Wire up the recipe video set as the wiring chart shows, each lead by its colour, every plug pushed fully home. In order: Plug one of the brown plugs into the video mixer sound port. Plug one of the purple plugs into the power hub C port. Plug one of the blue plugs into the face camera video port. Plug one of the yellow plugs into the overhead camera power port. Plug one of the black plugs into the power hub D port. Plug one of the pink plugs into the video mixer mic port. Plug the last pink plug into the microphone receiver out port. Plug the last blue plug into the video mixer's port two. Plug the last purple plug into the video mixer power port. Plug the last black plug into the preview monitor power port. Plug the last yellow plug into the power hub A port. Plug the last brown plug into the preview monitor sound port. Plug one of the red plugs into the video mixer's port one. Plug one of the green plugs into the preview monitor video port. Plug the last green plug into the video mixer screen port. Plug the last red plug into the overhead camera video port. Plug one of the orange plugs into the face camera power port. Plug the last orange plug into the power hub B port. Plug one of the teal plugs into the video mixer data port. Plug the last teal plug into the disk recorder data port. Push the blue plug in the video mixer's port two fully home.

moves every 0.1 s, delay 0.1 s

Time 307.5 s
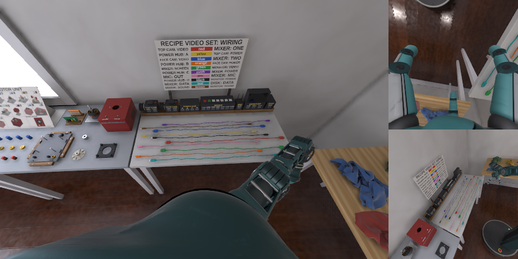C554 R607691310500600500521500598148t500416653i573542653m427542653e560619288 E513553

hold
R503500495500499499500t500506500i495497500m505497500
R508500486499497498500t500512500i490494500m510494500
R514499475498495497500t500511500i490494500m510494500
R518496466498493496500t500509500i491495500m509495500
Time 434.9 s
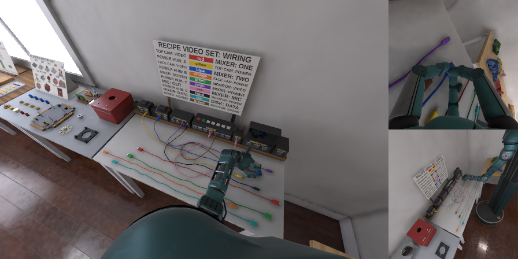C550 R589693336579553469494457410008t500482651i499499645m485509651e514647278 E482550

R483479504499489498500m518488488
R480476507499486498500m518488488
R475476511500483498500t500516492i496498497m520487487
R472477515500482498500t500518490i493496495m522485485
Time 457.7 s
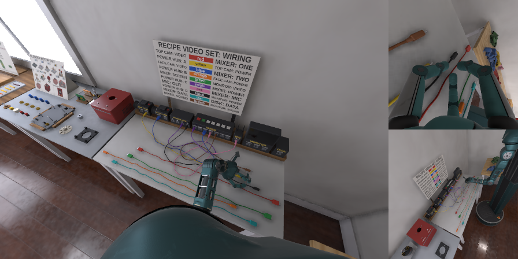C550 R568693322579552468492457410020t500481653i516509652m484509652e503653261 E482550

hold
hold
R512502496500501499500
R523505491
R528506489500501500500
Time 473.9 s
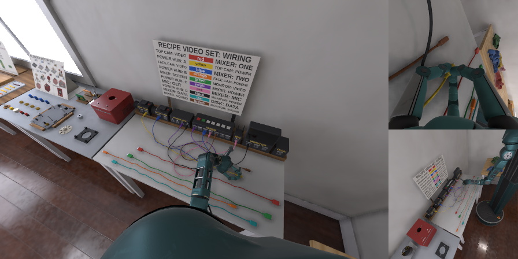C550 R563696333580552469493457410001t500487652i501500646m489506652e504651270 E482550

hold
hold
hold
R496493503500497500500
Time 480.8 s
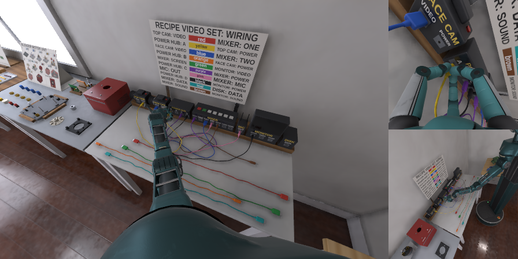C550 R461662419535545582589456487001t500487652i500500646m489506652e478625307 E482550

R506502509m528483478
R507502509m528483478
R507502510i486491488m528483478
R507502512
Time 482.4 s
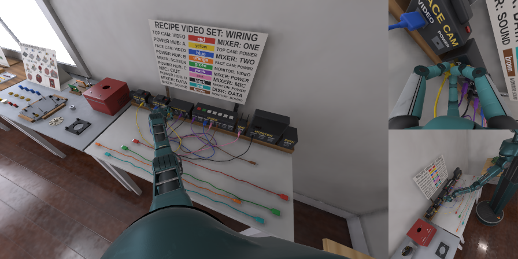C550 R461662420535545582589456487007t500484652i502501646m486508652e478623307 E482550

hold
R500499499t500501500
R501499499
R500497497
R499495495i502501501
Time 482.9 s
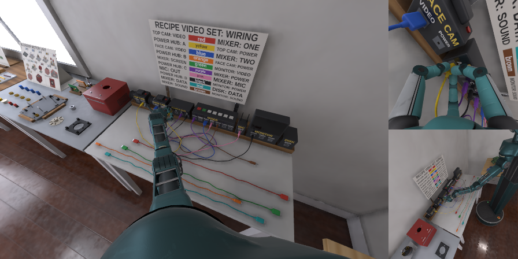C550 R461662419535545582589456487008t500484652i503502646m485509652e478624307 E482550

R497490492
R496485490
R495480488t500499500i504502502
R496478488t500496500i509505504m497501500
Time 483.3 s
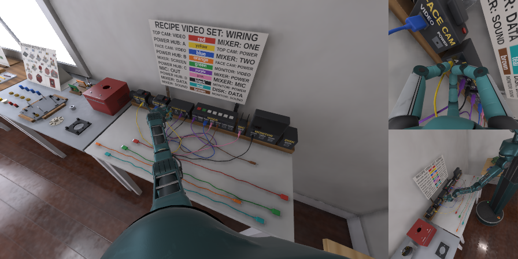C550 R460658416535545582589456487009t500484652i505503646m485508652e478627304 E482550

R506486487499505503500t500492501i514508505m494504501
R519494486498510506500t500493501i512507504
R530499484498513508500
R535499482498515509500i504502501m498501500
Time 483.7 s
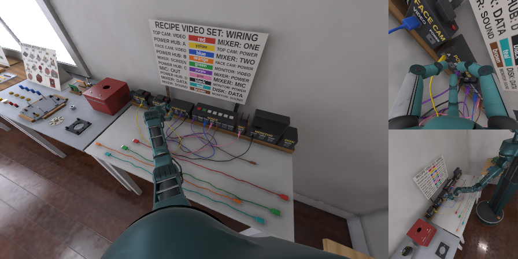C550 R463652410538548579590459482026t500477652i517510651m481511653e479631301 E482550

R537499481498516509500
R536499480498516509500
R536500480498517510500
R536500480498517510500
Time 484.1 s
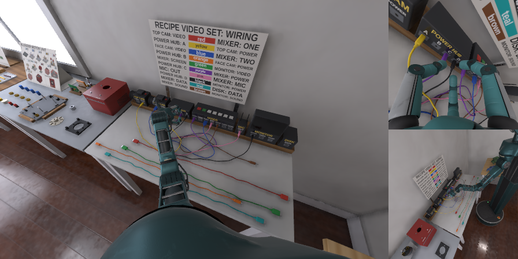C550 R479651402547556568588471463031t500476653i520512652m479512653e484636296 E482550

R537500480497517509500
R537501480497516509500
R536501479498516509500
R536501479498517509500
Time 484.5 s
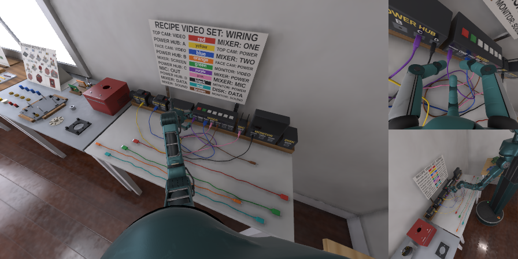C550 R495652393553566553580482443031t500476653i520512652m479512653e489639293 E482550

R536501480498517509500
R536502479498517509500
R536502479498516509500
R536501479498516509500
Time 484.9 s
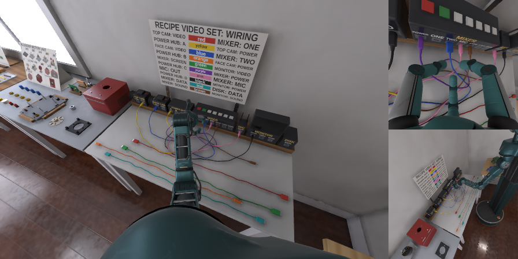C550 R510653383554575538565491425031t500476653i520512652m479512653e495641291 E482550

R535501479498517509500
R535502478498517509500
R536503478499517509500
R536503478499517509500
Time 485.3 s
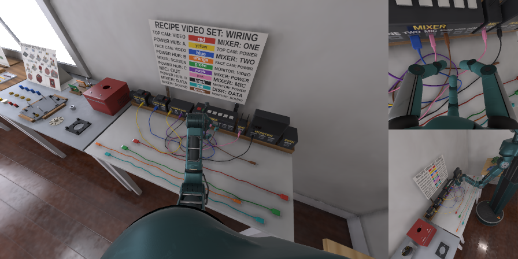C550 R526654374550583523546496411031t500476653i520512652m479512653e501642290 E482550

R535502479498516509500
R535502479498516509500
R535503478499517508500
R535505478499517508500
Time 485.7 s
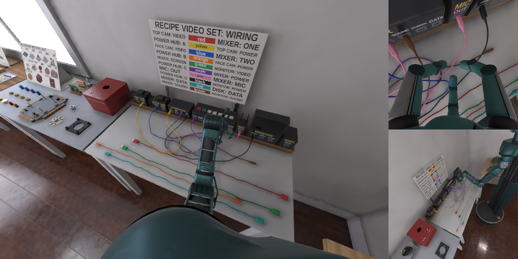C550 R541655364542590510524499403031t500476653i520512652m479512653e509642289 E482550

R535506478498516509500
R535506478498516509500
R535507478499517509500
R535508479499517508500
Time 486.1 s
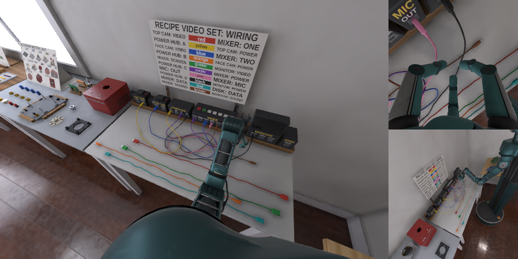C550 R556658354531595498499499400031t500476653i520512652m479512653e517641288 E482550

R535510479499517508500
R533512480499516508500
R529511482499514507500
R523509486499511506500
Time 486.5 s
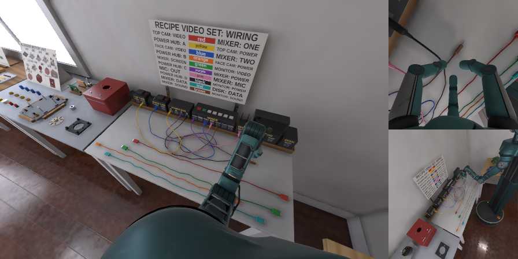C550 R570662345517598491474495403031t500476653i520512652m479512653e526639286 E482550

R515507491500508504500
R509504495500505502500
R504502498
R501501499
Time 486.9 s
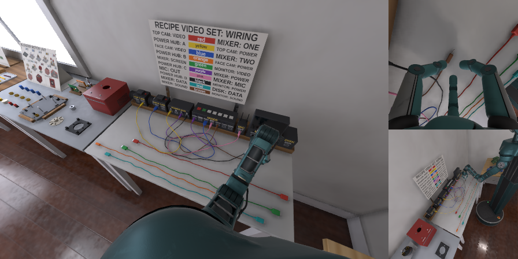C550 R577665341509599489463493408031t500476653i520512652m479512653e530638285 E482550

R500500500500500500500
hold
R500500500
hold
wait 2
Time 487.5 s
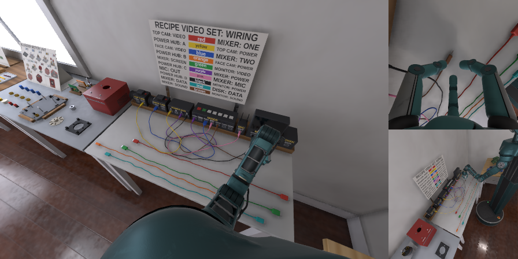C550 R578666340508599489462493408031t500476653i520512652m479512653e530638285 E482550

R500507501
R500514501
R500518501
R500519500
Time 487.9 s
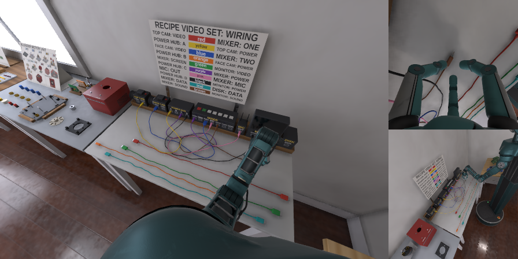C550 R578669341508599488462492408031t500476653i520512652m479512653e530639284 E482550

R500517500
R500513500
R500508500
R500505499t500503500i498499501m503498500
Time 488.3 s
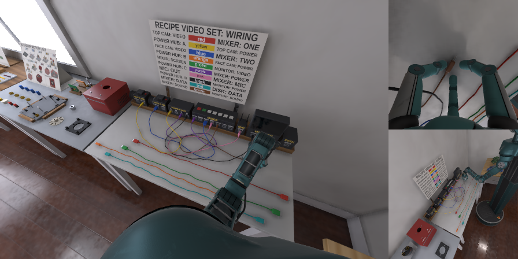C550 R578676341508599488462492408031t500476653i520512652m479512653e528640282 E482550

R499502498t500503499i497498499m504498499
R499500496500499500500t500511496i488493494m513492494
R497500491500497500500t500519491i478487487m522487487
R495500485500496500500t500521489i475486484m525485483
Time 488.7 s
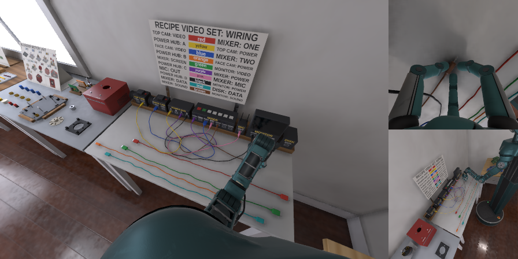C550 R578677340509599489463492407014t500483650i513508649m487507649e528641281 E482550

R493500478500495500500t500514493i483490490m512493493
R492501475500494500500t500510495i489494493m509495494
R493501475500494500500t500507497i493496496m505497497
R494500478500495501500t500504499i497498498m502499499
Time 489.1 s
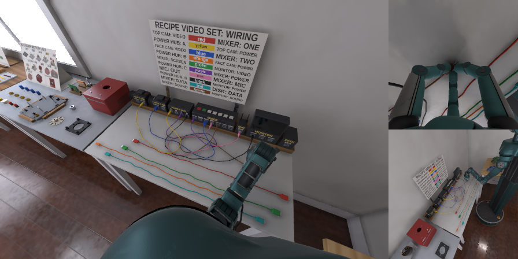C550 R575677331510599490471493405007t500486649i510506649m492505647e525645275 E482550

R496500485499496501500t500502500i499500500m499501501
R498501492t500501500i501500500m498501501
R499500497m500500499
R499499499t500500499
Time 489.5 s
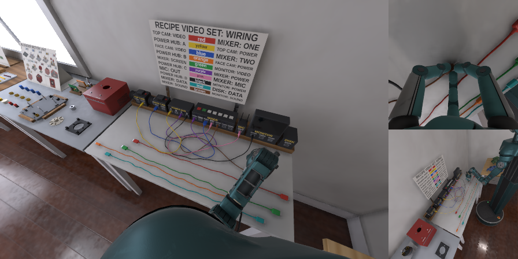C550 R574676325510599490475493403008t500485650i510506648m491505648e523647270 E482550

R500494499500500500500t500498499i501501500m500500499
R500489500t500498500m499500500
R500484500
R500483501t500497503i505503504m494504505
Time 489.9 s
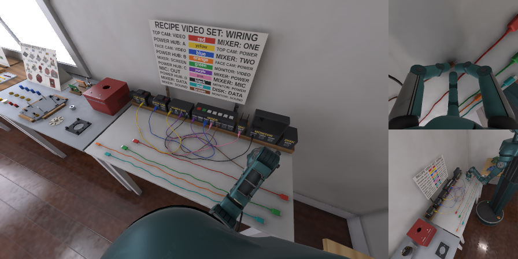C550 R573673325510599490475493403010t500484650i511506648m490506648e523647271 E482550

R498490502498498497500t500497502i503502503m496503504
R495497503495496493500t500506498i493496497m506497497
R491501504493495490500t500501500i500500501m500500501
R489501505492493487500t500507497i492495496m508495496
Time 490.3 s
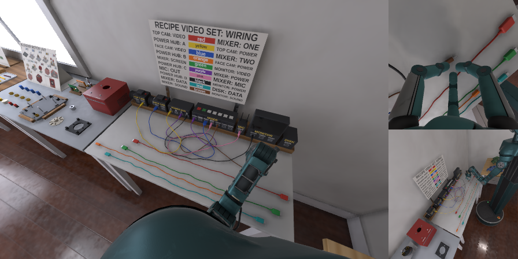C550 R572670325517598486479490403010t500484650i510506649m490506649e523646273 E482550

R489502505492492486500t500497502i506503503m494503503
R490502505492492486500t500497502
R489502505491493486500
R489501505491493486500
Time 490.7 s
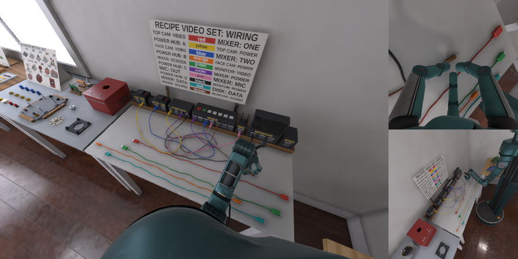C550 R568670327539590478487482403016t500483652i514508652m486508652e516648273 E482550

R489501504492492487500
R489502504492492487500
R489501504492492486500
R489501504492492486500
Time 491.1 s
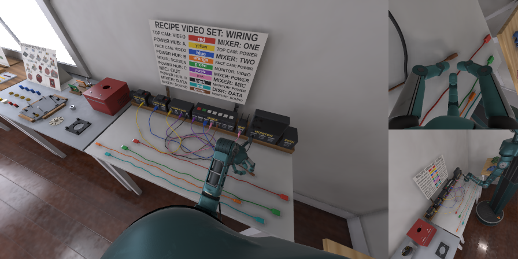C550 R564670329558577473493472404019t500482652i515509652m485509652e509650272 E482550

R489502503491493487500
R490502503492493487500
R491501503493493489500
R492501502494494491500
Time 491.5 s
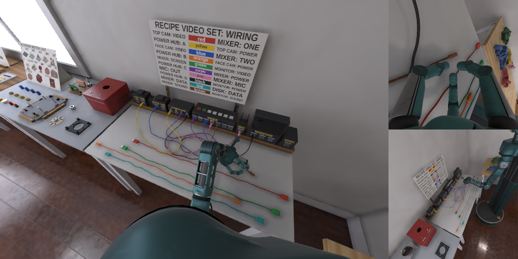C550 R560671330575560472497461408019t500482652i515509652m485509652e504651269 E482550

R495501501496496494500
R497501500498498496500
hold
hold
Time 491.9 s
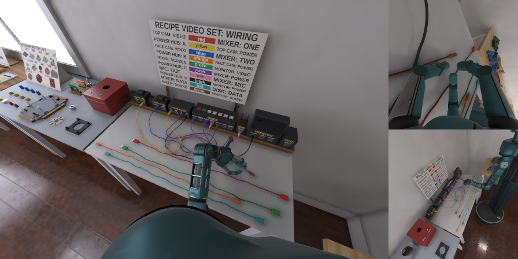C550 R558670331581552474498457410019t500482652i515509652m485509652e502652267 E482550

R500500500500500500500
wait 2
R512502499500504500500
R525504498500509500500
R530505498500511500500
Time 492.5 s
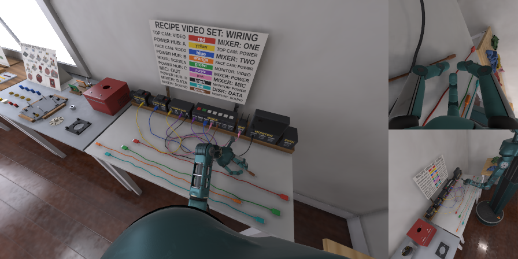C550 R562671331580551470494457410019t500482652i515509652m485509652e503652268 E482550

R528506497500510500500
R520508496500506500500
R511510496
R504509497
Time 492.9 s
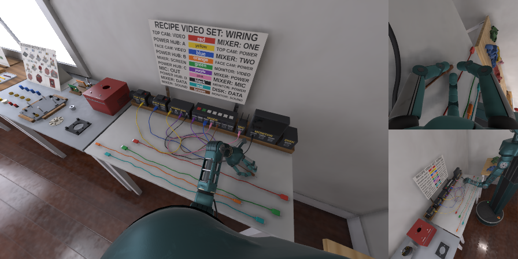C550 R572674329576552460483457411019t500482652i515509652m485509652e507650273 E482550

R501507499
R500505500
hold
hold
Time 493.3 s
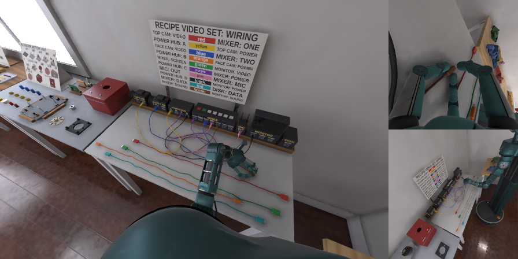C550 R573676329576551461483457411018t500483652i515509652m485509652e507650273 E482550

Rt500502500i498499500m501499500
Rt500504500i496498500m503498500
hold
R500502500t500499500i496498500m501500500
Rt500499500i498499500
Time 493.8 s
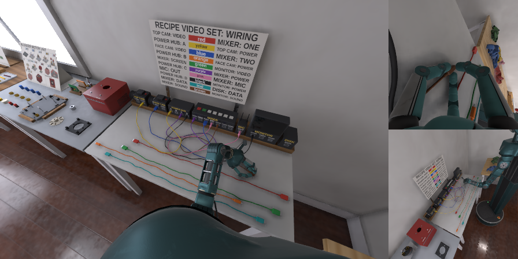C550 R572677329576551461484457411013t500486652i512507652m487508652e507650273 E482550

Rt500506497i493496496m507496496
Rt500513494i486492490m515491491
Rt500517492i482489487m520488487
Ri487493491
